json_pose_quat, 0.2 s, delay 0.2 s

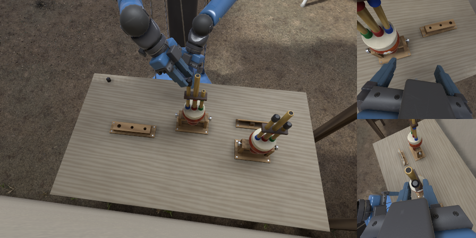R 508 77 343, 17 61 -77, 96 -27 0, 31. L 390 55 172, 56 -27 -78, -46 -89 -2, 94. Base. Camera 911 112 881, -43 -7 -90, -12 99 -2
{"right": {"position": [0.508, 0.077, 0.343], "rotation": [0.204, -0.749, -0.569, -0.270], "gripper": 0.031}, "left": {"position": [0.390, 0.055, 0.172], "rotation": [0.070, 0.917, -0.224, 0.322], "gripper": 0.094}, "base": [0.000, 0.000, 0.000]}

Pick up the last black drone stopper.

{"right": {"position": [0.490, 0.027, 0.336], "rotation": [0.175, -0.807, -0.491, -0.278], "gripper": 0.043}, "left": {"position": [0.390, 0.055, 0.173]}}
